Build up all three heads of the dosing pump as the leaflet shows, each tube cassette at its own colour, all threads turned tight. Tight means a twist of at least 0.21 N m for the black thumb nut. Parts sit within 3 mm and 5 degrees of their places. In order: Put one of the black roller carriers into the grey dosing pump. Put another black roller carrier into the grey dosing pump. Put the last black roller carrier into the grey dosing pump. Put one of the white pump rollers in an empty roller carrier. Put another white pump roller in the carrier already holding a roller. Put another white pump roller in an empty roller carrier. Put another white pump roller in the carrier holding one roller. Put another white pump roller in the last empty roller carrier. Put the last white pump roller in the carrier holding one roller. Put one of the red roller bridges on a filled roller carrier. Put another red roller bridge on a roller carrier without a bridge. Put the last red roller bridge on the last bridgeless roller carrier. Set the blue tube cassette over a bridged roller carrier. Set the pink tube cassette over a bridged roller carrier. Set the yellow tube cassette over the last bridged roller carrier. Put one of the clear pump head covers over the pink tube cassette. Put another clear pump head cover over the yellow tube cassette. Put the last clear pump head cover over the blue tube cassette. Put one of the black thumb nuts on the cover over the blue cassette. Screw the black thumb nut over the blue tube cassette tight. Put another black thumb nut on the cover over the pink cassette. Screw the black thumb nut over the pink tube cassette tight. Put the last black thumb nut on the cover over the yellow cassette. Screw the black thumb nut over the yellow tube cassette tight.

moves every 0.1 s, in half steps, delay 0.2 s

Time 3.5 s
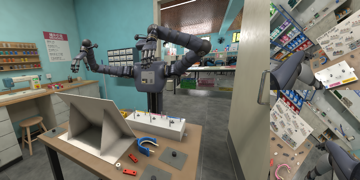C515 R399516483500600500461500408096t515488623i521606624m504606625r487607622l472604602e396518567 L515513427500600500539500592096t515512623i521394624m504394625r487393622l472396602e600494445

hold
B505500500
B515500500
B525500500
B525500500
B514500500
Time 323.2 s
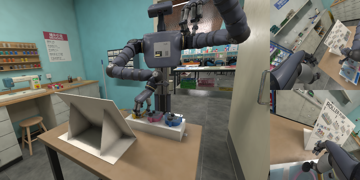C515 R509577410500600500411500455033t511524624i524572625m506573626r490540566l478539560e462520460 L555480384500600500587500549025t515473624i524433625m506434625r490460566l479461559e632481421

R505500451t504496501
R474500464t505500501 L499500498
R452500487t506504500
R450500516t504507499
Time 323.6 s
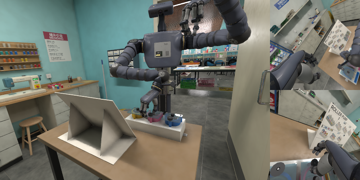C515 R512577402500600500411500454044t512513625i524572625m506573626r490540566l478539560e467519457 L556480383500600500587500550025t515473624i524433625m506434625r490460566l479461559e632481421

R465502540t498511499
R491502550t493510499
R516502550t485508500
R540504531t483498501e523506492
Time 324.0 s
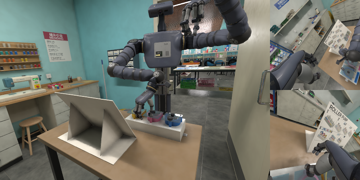C515 R506577404500600499410500456036t532521624i524572625m506573626r490540566l478539560e461519460 L556481382500600500587500550025t515473624i524433625m506434625r490460566l479461559e632481421

R552506508t483488502
R544504497t486478504
Rt491470506
R524502503t495465507 L511500499
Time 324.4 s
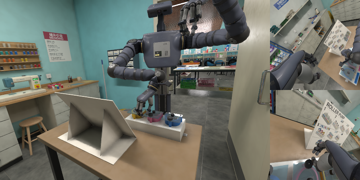C515 R510577408499600499410499456012t512546617i524572625m506573626r490540566l478539560e465520458 L554480384501600500587500549025t515473624i524433625m506434625r490460566l479461559e632481421

Rt499463506 L509500500
Rt506472503
R502500499t510497501 L499500498
R496488502t511507501 L493500499
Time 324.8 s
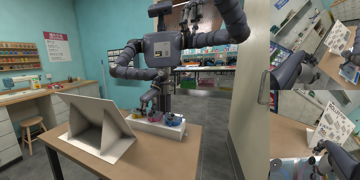C515 R514577408500600500411500455045t504512624i524572625m506573626r490540566l478539560e467520458 L556480384500600500587500550025t515473624i524433625m506434625r490460566l479461559e633481421

R496476502t508513501
R503480505t504510500
R510490506500494500500t501507500
R509496504500462500500t500503499
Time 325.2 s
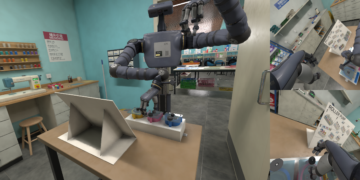C515 R513574408500600500411500455041t514516625i524572625m506573626r490540566l478539560e466519457 L555480383500600500587500550025t515473624i524433625m506434625r490460566l479461559e632481421

R503500501500428500500e445468512
R498500501500412500500
R496500502500408500500
R499500503500408500500e428456530
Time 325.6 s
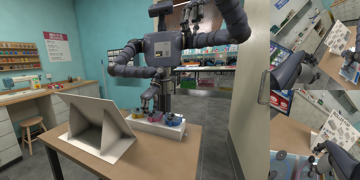C515 R515574408500600500432500427036t515521624i524572625m506573626r490540566l478539560e457514460 L556480383500600500587500550025t515473624i524433625m506434625r490460566l479461559e632481421

R501500502500408500500
R502498499500408500500
R500502500499414498500e453452526
R498512501501446497500
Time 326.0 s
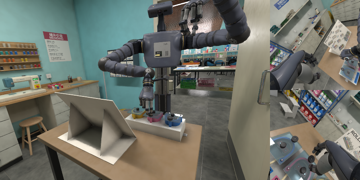C515 R515574409499600500493500400036t515521624i524572625m506573626r490540566l478539560e443505466 L555480383500600500587500549025t515473624i524433625m506434625r490460566l479461559e632481421

R498522501501480497500
R500518500
hold
hold
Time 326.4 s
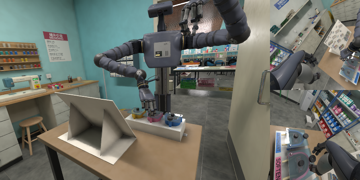C515 R515577409500600500526500403036t515521624i524572625m506573626r490540566l478539560e440502468 L555480383500600500587500549025t515473624i524433625m506434625r490460566l479461559e632481421

Rt500503500i500496500m500495500
Rt500504500i500495500m500494500
Rt500504500i500495500
Rt500504500i500495500m500494500
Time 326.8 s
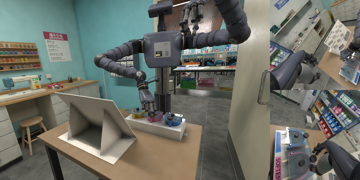C515 R515577408500600500525500403031t515523624i524569626m506569626r490540566l478539560e440502468 L555480383500600500587500549025t515473624i524433625m506434625r490460566l479461559e632481421

Rt500504500i500495500m500494500
Ri500495500m500494500
Rt500504500i500499500m500500499
Rt500505499i500496499m500496498
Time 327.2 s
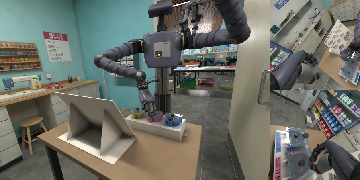C515 R515577408500600500525500403023t515527624i524565626m506565626r490540566l478539560e440502468 L555480383500600500587500549025t515473624i524433625m506434625r490460566l479461559e632481421

Rt502518494i499490496m500489495r500500498l501501498
Rt503530488i497484494m499483492r500500497
R501500502500506500500t504532486i497482493m499481491l501501497
R501500502500538500500t503532487r500500497
R500500500500574500500m500482492r500500497l500500498
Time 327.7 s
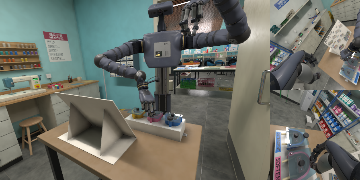C515 R515577408500600500524500403018t515530624i524563625m505563625r490540563l479540558e440503468 L555480383500600500587500549025t515473624i524433625m506434625r490460566l479461559e632481421

R500500500500590500500l500500498e555550475
R500500500500588500500r500500497l500500498
R500500500499556503500
R501500502499522503500t506531487r500501497l500501498
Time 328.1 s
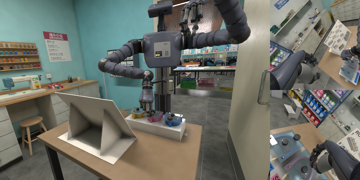C515 R515577408501600500466500406017t514530624i525562625m506563625r490540560l479540555e450512464 L555480383500600500587500549025t515473624i524433625m506434625r490460566l479461559e632481421

hold
hold
Rr500501498l500501498
hold
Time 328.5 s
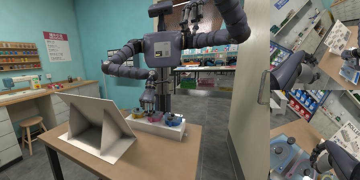C515 R515577408500600499457499410017t514530624i525562625m506563625r490541558l478541553e452514463 L555480383500600500587500549025t515473624i524433625m506434625r490460566l479461559e632481421

R500500500500520500500
R500500500502554499500i496483494r499502499e542520481
R500500500502578499500
R500500500500586500500
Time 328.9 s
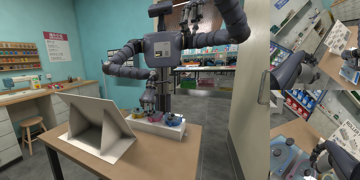C515 R515577408500600500442500419017t515530624i525562625m506563625r490542556l478542551e456516461 L555480383500600500587500549025t515473624i524433625m506434625r490460566l479461559e632481421

R500500500498588501500e570534482
R500500500500588500500t506532486e567510473
R500500500501568502500e546482468
R500500500501534502500
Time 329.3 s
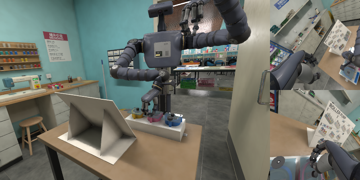C515 R515577408500600500405500470018t515530624i525562625m506563625r489543556l478542551e471522457 L555480383500600500587500549025t515473624i524433625m506434625r490460566l479461559e632482421

hold
hold
R498500501500528500500e513474482
R500500500500558500500e526458468
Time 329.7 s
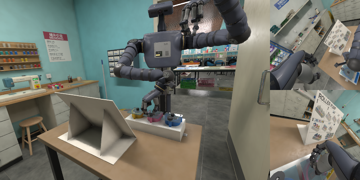C515 R515577409500600500401500487017t516530624i525562625m506562625r489543556l478542551e474520454 L555480383500600500587500549025t515473624i524433625m506434625r490460566l479461559e632481421

R500500500500570500500e531460469
R500500500500566500500e528476480
R500500500500540500500
R498500501502514499500
